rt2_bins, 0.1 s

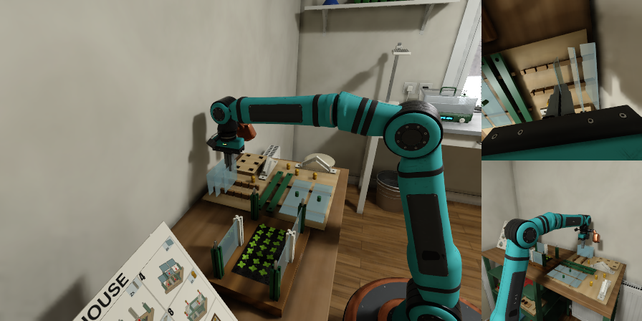R 781 -128 112, -1 1 -100, 100 -9 -1, 2. Camera 423 697 620, 31 -83 -47, -94 -33 -4

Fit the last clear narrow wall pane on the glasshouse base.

0 122 138 136 128 128 128 255
